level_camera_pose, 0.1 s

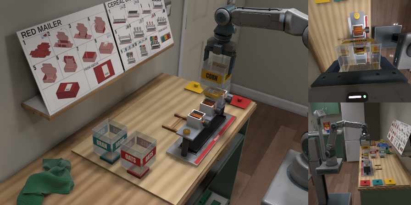R 290 621 1266, -1 100 0, 84 0 -55, 100. Base. Camera 967, 2 54 84, 100 -4 0
R572655567499600500584500445100 B500500500

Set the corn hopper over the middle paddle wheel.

R573657569500600500584500445094
